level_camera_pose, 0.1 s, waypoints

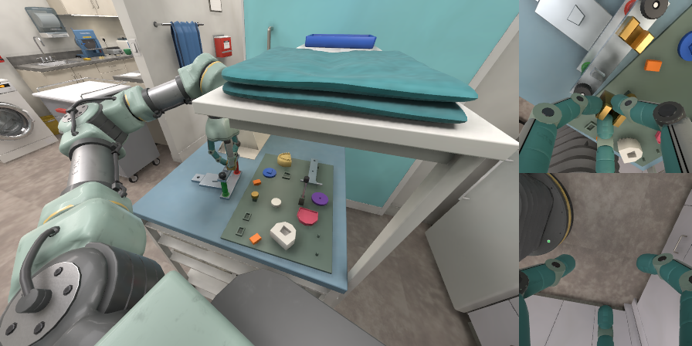R 482 423 -160, 0 100 0, 81 0 -59, 70, tips 0 -43 147, 38 22 147, -37 21 147. L -98 330 447, 6 100 -3, 57 -1 82, 11, tips 0 15 146, 10 -6 144, -12 -7 146. Base. Head 34 40. Camera 479, 0 65 76, 100 0 0
R620606210500600500581500441070t500500500i500500500m500500500 L476583362506600497557499582011t500500500i500500500m500500500 B500500500 E500500

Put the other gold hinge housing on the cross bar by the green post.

R620606210500600499581499441070i499500499m500499500 L470583366501600500567499574000t500490495i492505495m510509494 E497501
